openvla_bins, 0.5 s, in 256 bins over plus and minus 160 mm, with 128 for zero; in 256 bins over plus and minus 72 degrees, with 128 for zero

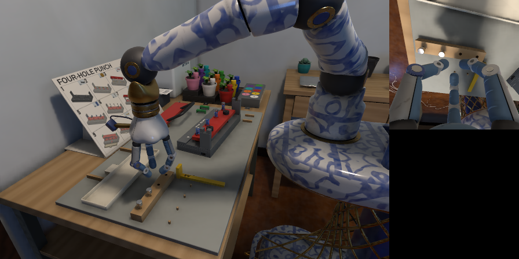R -100 95 599, 4 89 46, 64 -38 67, 23, tips 0 -19 147, 16 10 146, -17 10 147. Base. Camera 453, -3 -89 -45

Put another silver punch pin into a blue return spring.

121 142 119 128 129 128 41 128 128 128 128 128 128 128 128 128 128 128 128
